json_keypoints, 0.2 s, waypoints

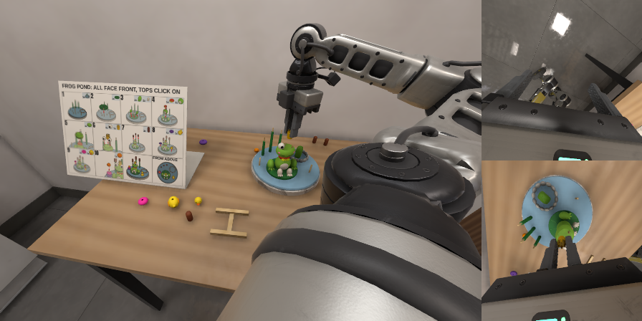R 235 -497 166, -1 0 -100, -88 48 1, 16. L 380 310 133, 0 0 -100, 70 -71 0, 110. Base. Head -53 39. Camera 91 -68 409, 46 -62 -63, -80 -60 0
{"right": {"points": [236.2, -496.8, 286.0, 250.8, -506.1, 165.8, 219.0, -488.5, 166.1]}, "left": {"points": [379.7, 310.4, 252.6, 425.7, 264.2, 132.7, 334.5, 356.7, 132.5]}, "base": [0.0, 0.0, 0.000], "head": [-0.927, 0.687]}

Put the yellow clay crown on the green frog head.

{"right": {"points": [241.5, -491.1, 280.0, 253.4, -497.1, 160.0, 229.0, -485.1, 160.0]}, "left": {"points": [379.6, 310.4, 252.7, 425.7, 264.1, 132.8, 334.4, 356.7, 132.5]}, "head": [-0.924, 0.688]}
